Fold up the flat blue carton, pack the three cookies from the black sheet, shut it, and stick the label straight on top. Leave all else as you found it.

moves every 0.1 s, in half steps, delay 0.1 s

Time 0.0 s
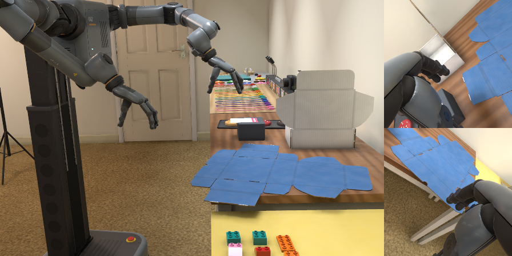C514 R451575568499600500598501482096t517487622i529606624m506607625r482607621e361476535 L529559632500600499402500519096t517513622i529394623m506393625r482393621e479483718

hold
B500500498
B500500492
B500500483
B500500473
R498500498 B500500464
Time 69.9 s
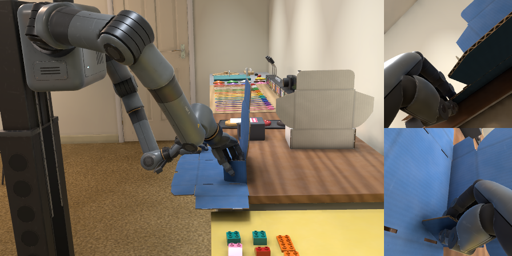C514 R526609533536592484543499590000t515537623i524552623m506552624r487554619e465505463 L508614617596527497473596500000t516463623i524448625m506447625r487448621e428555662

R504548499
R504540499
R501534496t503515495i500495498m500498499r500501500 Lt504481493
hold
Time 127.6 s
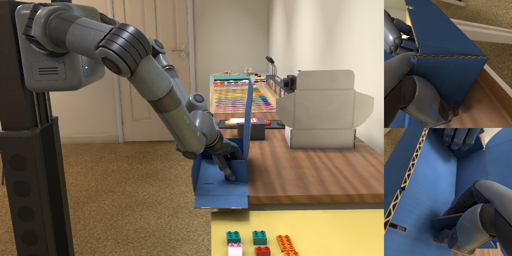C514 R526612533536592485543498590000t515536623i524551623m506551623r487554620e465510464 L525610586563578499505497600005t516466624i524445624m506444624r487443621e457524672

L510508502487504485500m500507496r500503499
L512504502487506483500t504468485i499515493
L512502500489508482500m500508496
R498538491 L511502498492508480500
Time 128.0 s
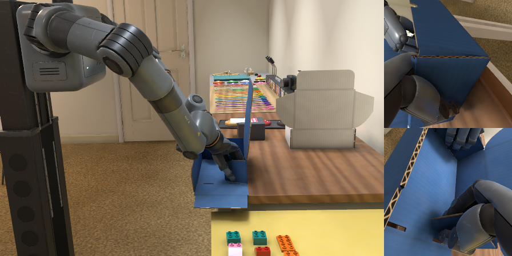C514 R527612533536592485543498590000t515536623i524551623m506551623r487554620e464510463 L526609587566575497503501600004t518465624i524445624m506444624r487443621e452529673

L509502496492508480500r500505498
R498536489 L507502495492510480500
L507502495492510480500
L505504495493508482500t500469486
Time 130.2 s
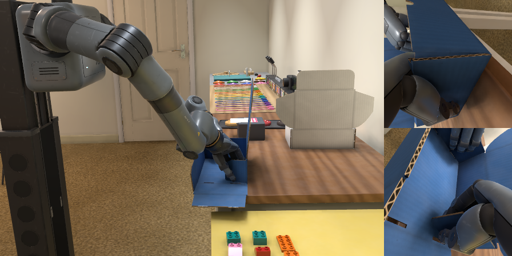C514 R527611534536592485543498590000t516537623i524552623m506552623r487554620e465510464 L530607587572569497504500600005t518465624i524443625m506442625r486441621e448534672

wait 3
Li500503499
hold
hold
L495546493
L493550493
L493552493
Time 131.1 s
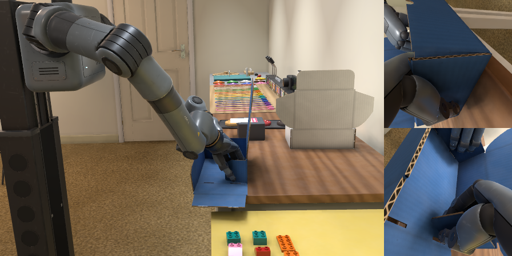C514 R527611534536592485543498590000t516537623i524552623m506552623r487554620e465510464 L530607587572569497504500600006t518465624i524443625m506442625r486441621e448534672

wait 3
R498542491
hold
hold
L493558493
L493560493
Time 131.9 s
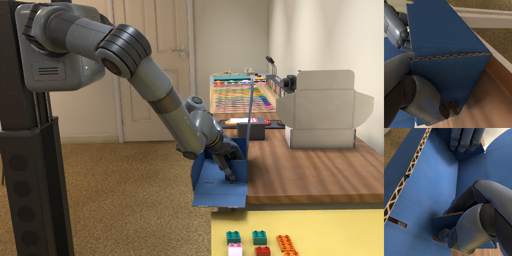C514 R527611534536592485543497590000t516537623i524552623m506552623r487554620e464510464 L530607587573569497503500600006t518465624i524443625m506442625r486441621e447535672

L491562494
hold
hold
L491562492502510492500
hold
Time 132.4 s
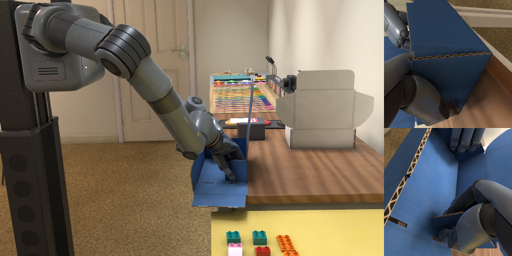C514 R527611533537592485543497590000t516538623i524553623m506552623r487554620e464511464 L530607587573568498503501600006t518465624i524443625m506442625r486441621e447535672

hold
hold
L491564492
hold
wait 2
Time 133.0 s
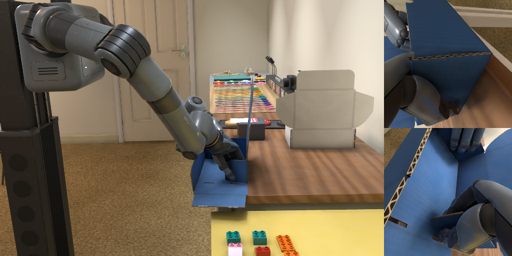C514 R527611534537592485543497590000t516537623i524552623m506552623r487554620e464511464 L530607587573568498503500600006t518464624i524443625m506442625r486441621e448535672

R499544494
hold
hold
L487566491
L484568489
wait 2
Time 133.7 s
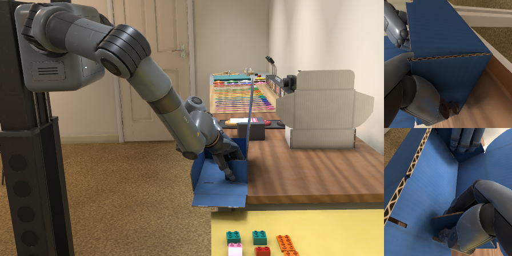C514 R527611534537592485543497590000t516537623i524552623m506552623r487554620e464511464 L530607587573569498502500600006t518464624i524443625m506441625r486440621e447535672

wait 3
L483568484
L481570482
hold
hold
R512510502500500502500 L512510502500500502500r500502499
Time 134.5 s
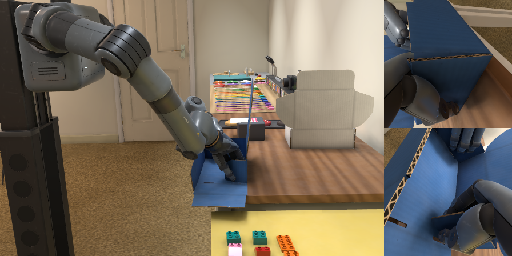C514 R527611534537592485543497590000t516537623i524552623m506552623r487554620e464511464 L530607588572569499501501600006t517464624i524443625m506441625r486440621e447535672

hold
R514510501
hold
hold
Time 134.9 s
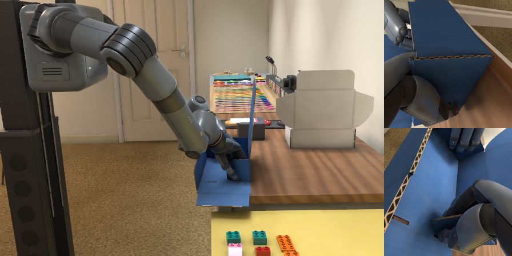C514 R528611534536592485543498590000t515537623i524551623m506553624r487555620e465510463 L532608589570571499501500600006t516465624i524444625m506442625r486441621e450531673

L498508489
R500510498
L495506493499506496500
L494504499499514494500
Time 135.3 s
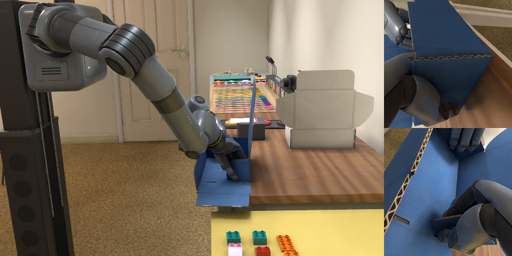C514 R528611534536592485543498590000t515537623i524551623m506553624r487555620e465510463 L532608589570571498502500600006t516466624i524444625m506442625r486441621e449532673

L489502504499518494500r500501500
L484506507499514494500m500501499
R500510500m500495498 L482512507497510493500
L481520504
